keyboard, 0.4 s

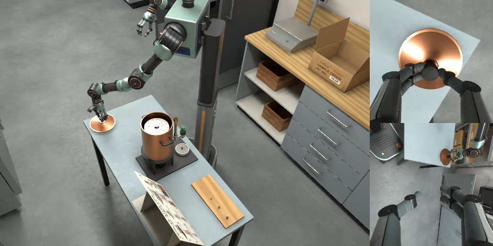R -246 1157 1915, -36 82 -45, -62 -57 -54, 35, tips 0 -27 145, 12 25 147, -12 25 147. L -507 1520 1466, 0 100 -1, -78 1 63, 27, tips 0 21 145, 12 -22 146, -12 -25 146. Base. Camera 2363, 2 73 69, 100 -3 0

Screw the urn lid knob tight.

L> d1 f1 s1 e36 x15
